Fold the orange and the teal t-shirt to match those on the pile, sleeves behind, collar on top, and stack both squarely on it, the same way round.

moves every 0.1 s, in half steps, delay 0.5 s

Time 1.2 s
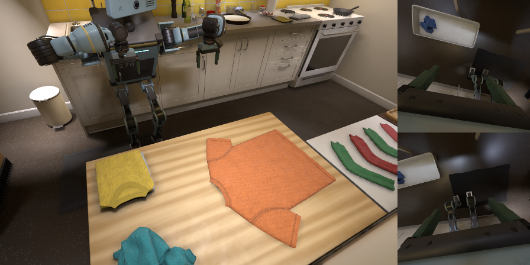C543 R406630500501600500412500453110e340586461 L514627536500600500412500452110e530594608

hold
B504499501
B514497505
B528494510
B542491515
B552489518
B558489520
B560489521
B558489521
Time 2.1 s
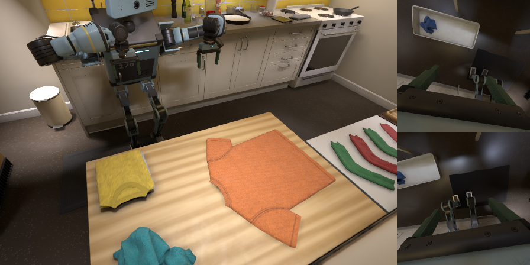C543 R408630497501600499412500452110e341586458 L515627534500600499413500451110e531594606

B552489519
B543491515
B530494510
B516497506
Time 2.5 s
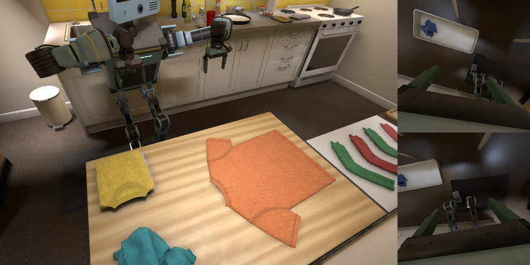C543 R420630476501600500415500447110e354586436 L525627518500600500415500447110e536594593

hold
B500500500
B500500500
B503499501
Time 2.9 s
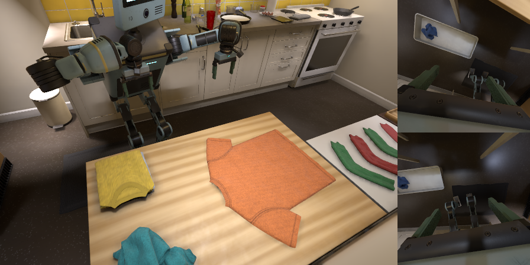C543 R432630457501600500418500443110e370586413 L535627505500600500418500442110e542594580

B505499502
B506499502
B506498502
B507498502
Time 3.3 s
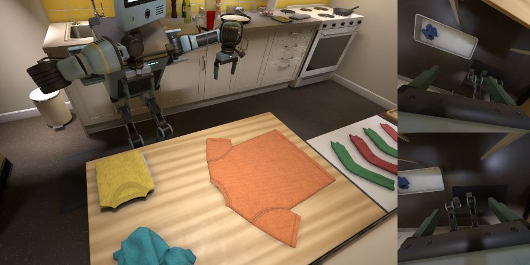C543 R433630456501600500418500442110e373586408 L536627504500600500419500442110e544594577

B508498502
B508498503
B509498503
B509498504
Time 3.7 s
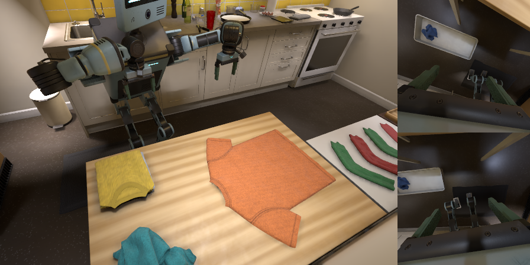C543 R435630454501600500418500442110e374586407 L537627503500600500419500441110e544594577

B510498504
B510498504
B511498503
B511498503
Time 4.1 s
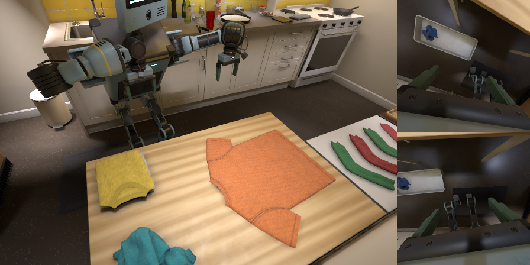C543 R437630451501600500419500441110e376586404 L539627501500600500419500441110e545594574

B510498504
B510498504
B510498504
B510498503
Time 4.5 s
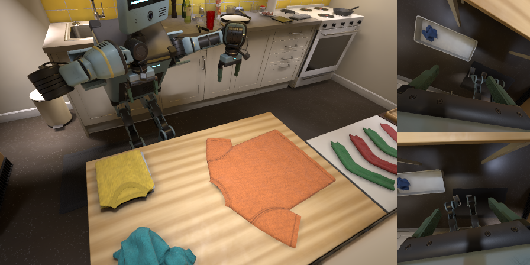C543 R439630447501600500420500441110e379586399 L541627498500600500420500440110e546594572

B510498503
B510498503
B509498504
B508498503
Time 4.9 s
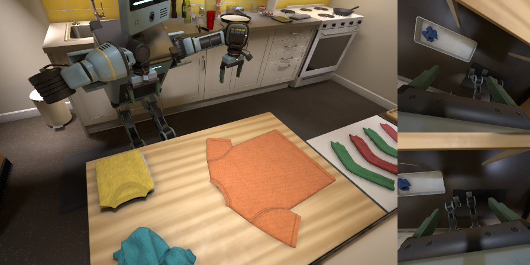C543 R442630444501600500420500440110e383586395 L543627496500600500421500439110e548594570

B507498503
B507498502
B506499502
B505499502
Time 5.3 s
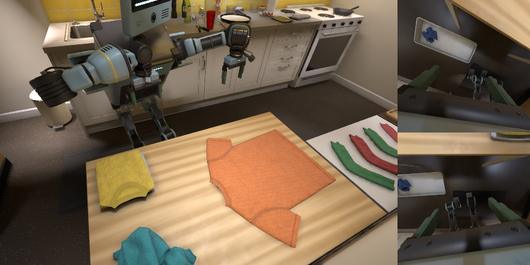C543 R445630440501600500421500439110e386586391 L545627493500600500421500438110e549594567

B504499502
B503499501
hold
hold
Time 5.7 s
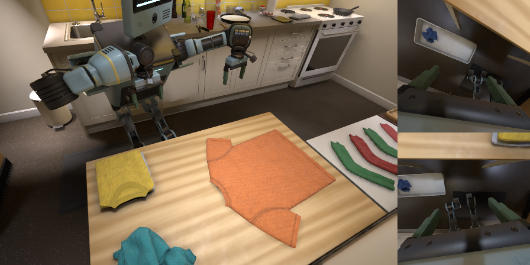C543 R447630438501600500421500438110e388586388 L547627491500600500422500438110e550594565

B501500500
hold
hold
B501500501
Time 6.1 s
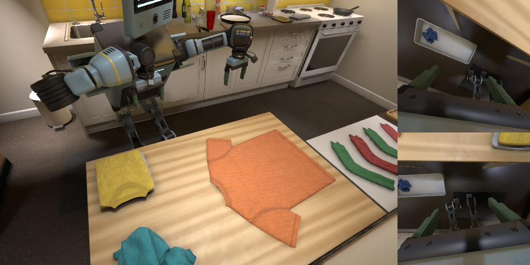C543 R448630436501600500422500438110e390586386 L548627490500600500422500437110e551594564

B502500501
hold
B502499500
B503499501
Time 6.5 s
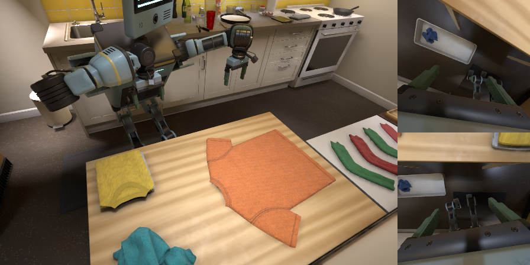C543 R448630436501600500422500438110e390586386 L548627490500600500422500437110e551594564

B503499501
B503499501
B503499501
B504500502
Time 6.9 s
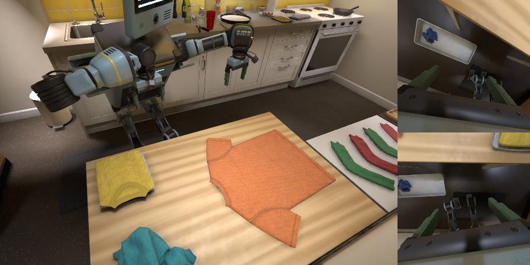C543 R449630436501600500422500438110e391586385 L548627490500600500422500437110e551594564

B504500502
B504499501
B504499501
B505499502
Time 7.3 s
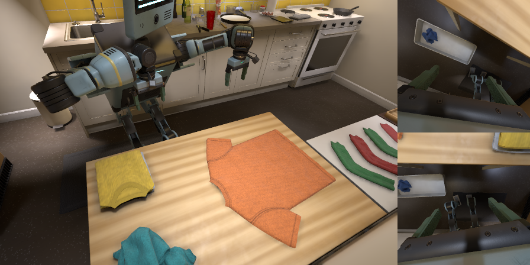C543 R449630434501600500422500438110e391586384 L549627489500600500422500437110e551594563

B505499502
B505499502
B505499502
B505499502
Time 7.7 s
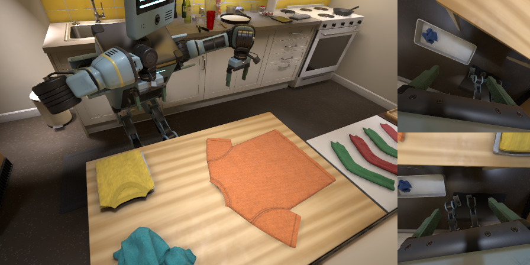C543 R451630433501600500422500437110e393586382 L550627488500600500423500437110e552594562

B505498502
B506498502
B506499502
B498500499
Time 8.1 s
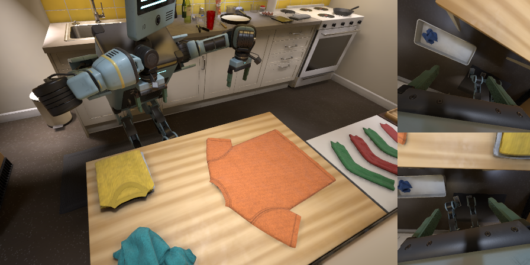C543 R452630431501600500423500437110e394586380 L551627487500600500423500436110e553594561

hold
hold
hold
hold
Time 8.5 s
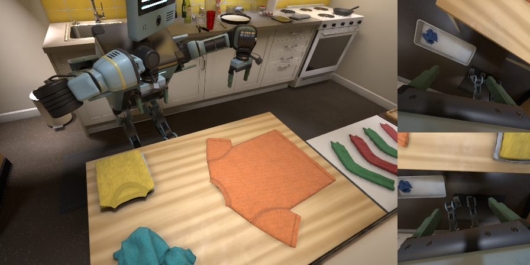C543 R453630429501600500423500436110e396586378 L552627486500600500423500436110e553594560

hold
hold
hold
hold
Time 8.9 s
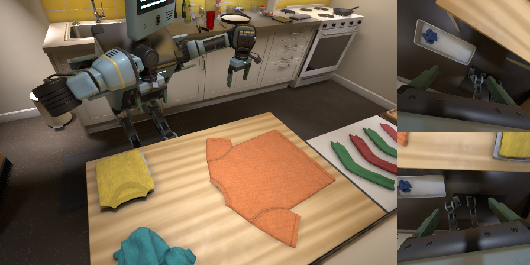C543 R452630431501600499423500436110e396586379 L551627486500600499423500436110e553594560

hold
hold
hold
hold
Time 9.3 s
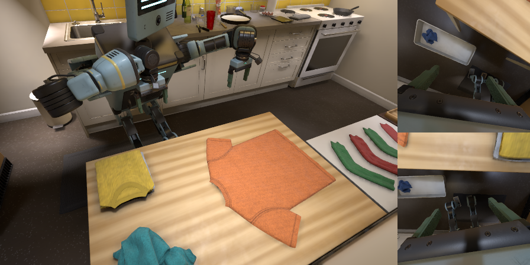C543 R453630430501600500423500436110e396586378 L551627486500600500423500436110e553594560

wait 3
B498500499
B496501498
B494501498
B495501499
B503499501
B509493503
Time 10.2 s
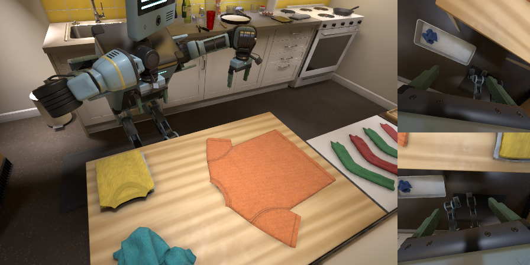C543 R453630430501600500423500436110e396586378 L551627486500600500423500436110e553594560

B514485507
B517477510
B521473512
B521472512
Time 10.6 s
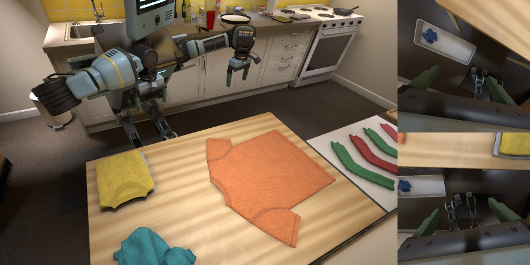C543 R451630432501600500422500437110e394586380 L550627487500600500423500436110e552594561

B519476511
B513483508
B507492504
B507497502
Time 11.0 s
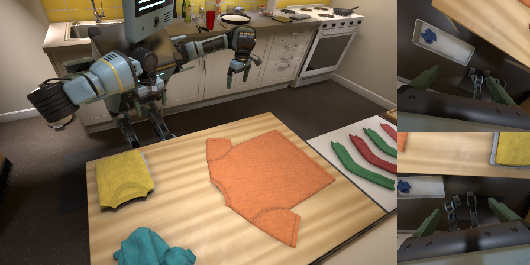C543 R452630423501600500424500435110e396586372 L549627481500600500424500434110e551594556

B516497505
B530493509
B543489513
B553487516
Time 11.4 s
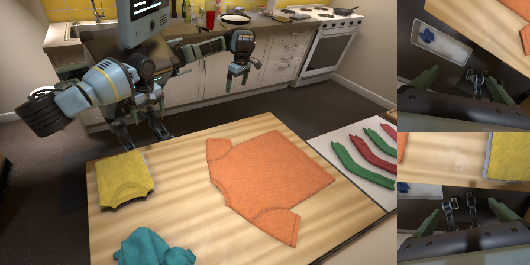C543 R452630412501600500426501433110e397586359 L548627473500600500426500432110e546594547

B558485517
B560485518
B557486517
B551487516
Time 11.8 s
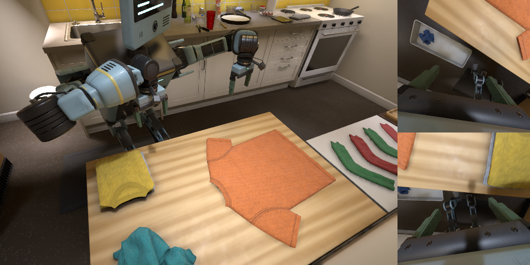C543 R457630406501600499427500432110e402586353 L552627469500600499428500431110e549594543

B542489513
B530493509
B516496504
hold
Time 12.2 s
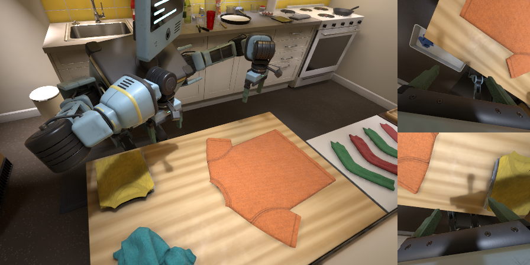C543 R474630386501600500431500428110e421586331 L566627453500600500431500427110e558594528

hold
hold
hold
hold
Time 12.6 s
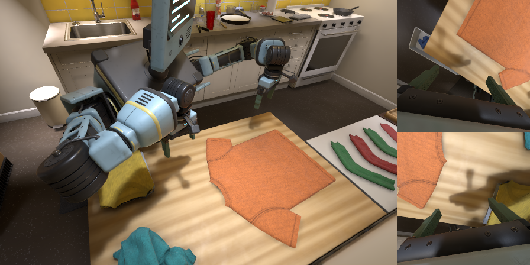C543 R487630373500600500433500426110e437586314 L576627443500600500434500425110e566594517

hold
hold
hold
Re506512498
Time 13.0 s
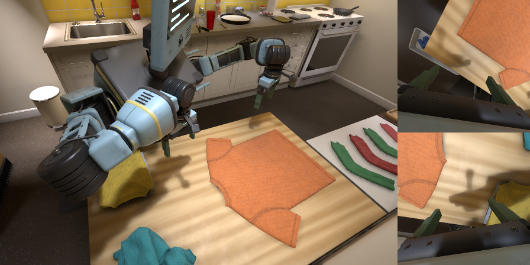C543 R486630373501600500433500426110e437586314 L575627444500600500434500425110e566594517

Re513530496
Re515536495
R506500505500504500460 L502504499500502500460
R517500515500512500460 L507510496500504500460
R529502526500520500460e531484519 L513516494500506500460
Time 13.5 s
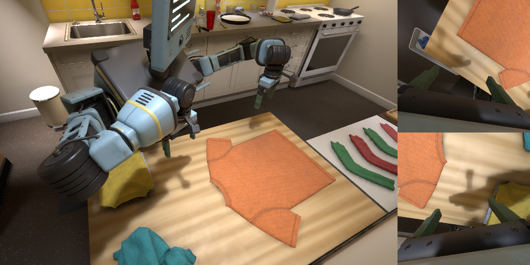C543 R486630373501600500433500426110e438586313 L575627443500600500434500425110e566594516

R538506534500524500460e539482525 L514522491500508500460
R542506539500528500469 L515526489500510500467
R546510544500532500500 L519530488500512500500
R549514548500534500500 L521532487500512500500
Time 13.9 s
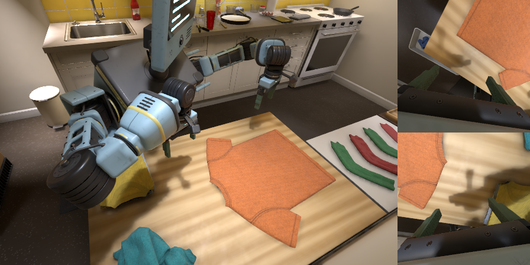C543 R487630373501600500432501426106e440592313 L575627443500600500433500425108e566594516

R550518551500534500500 L523534486500512500500
R550522553500534500500 L523534486500512500500
R550524553500534500500 L523534486500514500500
R550528553500532500500e549498549 L522534485500514500500
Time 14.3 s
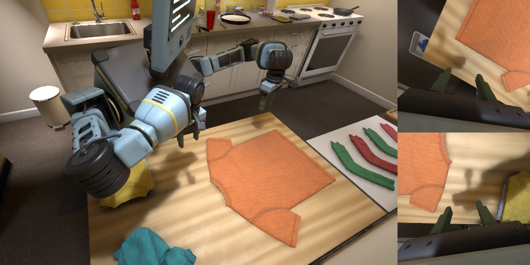C543 R494631380500600500421500439049e449589318 L578632441500600500429500429050e567595515

R550530551500532500500e545498549 L522534485500512500500
R545532551501530497500 L523534486499512498500
R541534550501528497500 L521534487499512498500
R538540547500524500500 L519530488500512500500
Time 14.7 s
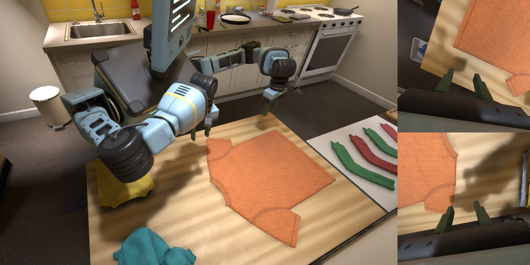C543 R505635391500600500408500461047e461587328 L583639438500600500423500436046e568597513

R534544542500520500500 L517526488498512501500
R529544537500518500500 L516524491498510501500
R524540530499516498500 L514522491500508500500
R517530522499510498500 L510514493
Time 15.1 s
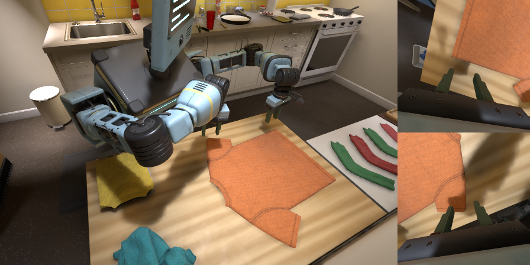C543 R515641402500600500401500484047e471588338 L588646435500600500417500444046e570599509

R507514510502504499500
hold
hold
L500500500
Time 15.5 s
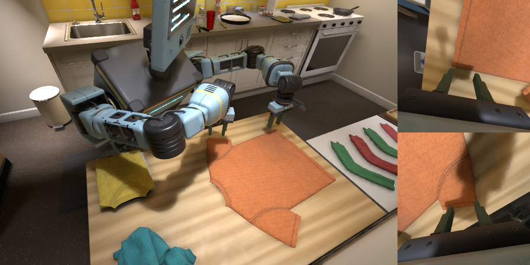C543 R522650412499600500400499500047e479592348 L592652433500600500413500451046e571601507

R500500500
R500504500 L500504500
R500510500 L500508500
R500514500 L500514500500502500500
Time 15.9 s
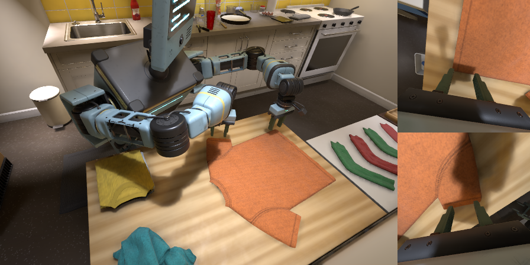C543 R525654415500600500400500505047e481594350 L593654432500600500412500453046e572601506

R500516500 L499516498e499496498
R500518500 L497518499
R500520500 L497518499
R500520500 L498520501
R501520497 L500520500
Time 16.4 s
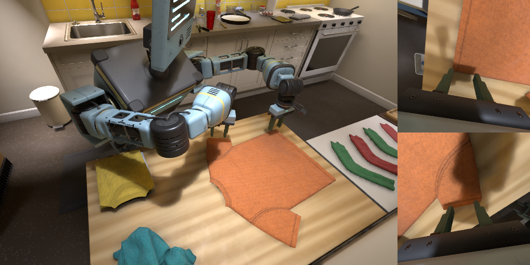C543 R525655414500600500400500505047e481594350 L593655432500600500412500453046e572602506

R501518497 L500518500
R500516500 L499518498
R500514500497500499500 L497514499
R500512500 L498512501
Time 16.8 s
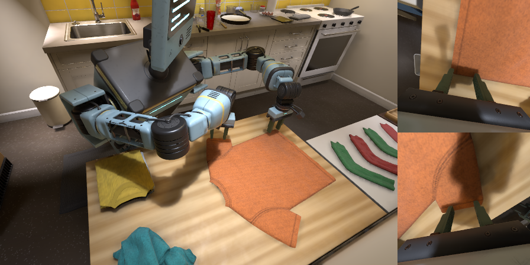C543 R524659415500600500400500505047e481596350 L593659432500600500412500453046e572602506

R500508500 L500514500
hold
hold
R500506500501500502500
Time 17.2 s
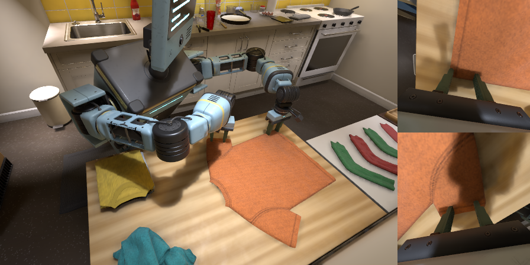C543 R525663414500600500400500505047e482598350 L593662432500600500412500453046e572603505

L498512501
L498508501
R500506500500500500490 L500506500501500502492
R499506498500500500490
hold
R501506497501500502503
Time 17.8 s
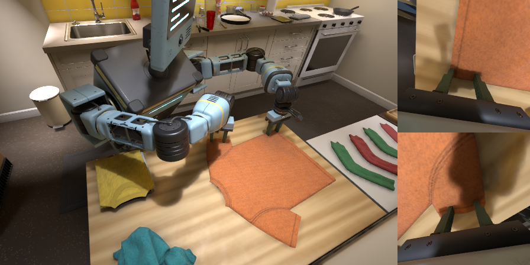C543 R525663414501600499400501505046e482599350 L593662431501600500412501453046e572603505

R502506499501500502496 L498508501500500500494
hold
L501506502501500502500
R499506498
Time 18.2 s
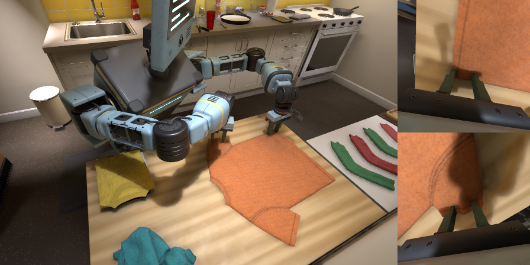C543 R525663414501600500400501505037e482599350 L593662431501600500412501453038e572603505

hold
R499506498498500501493 L501508502501500502494
hold
hold
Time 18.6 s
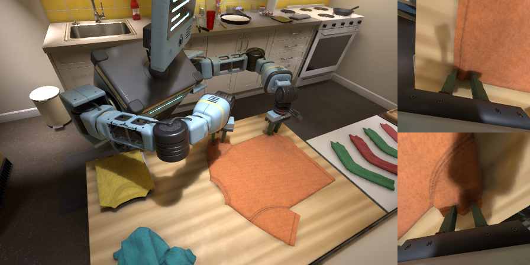C543 R525663414500600500400500505033e482599350 L593662431501600500412501453033e572603505

R500506500500500500494 L500508500500500500493
hold
hold
R499506498501500502493 L501506502501500502494
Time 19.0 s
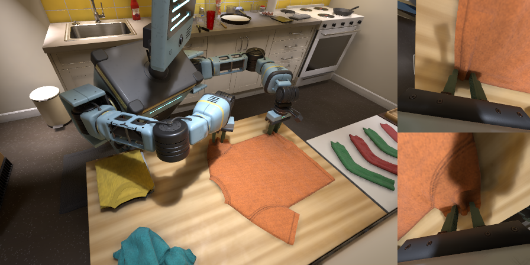C543 R525663414500600500400500505027e482599350 L593662431500600500412500453027e572603505

hold
hold
R499506498500500500493 L499508503503500501493
R499506498498500501493 L499508503503500501493
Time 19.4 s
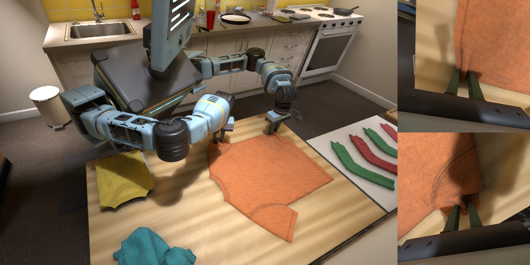C543 R525663414501600500400501505021e482599350 L593662431501600499411501453020e572603506

hold
hold
hold
hold
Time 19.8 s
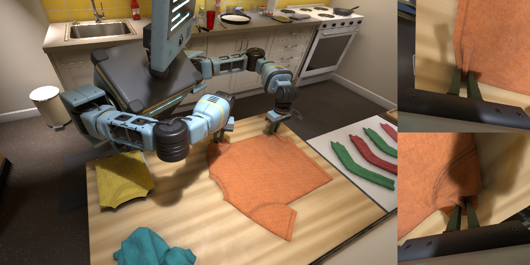C543 R525663414500600500400500505014e482599350 L593662431501600499411500454015e572603506

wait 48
R496502501 L497502503
R493498504 L491498505
R489492506 L487494506
R486486509 L483488507
R484486509 L482488510
R484490509500500500495 L480490510
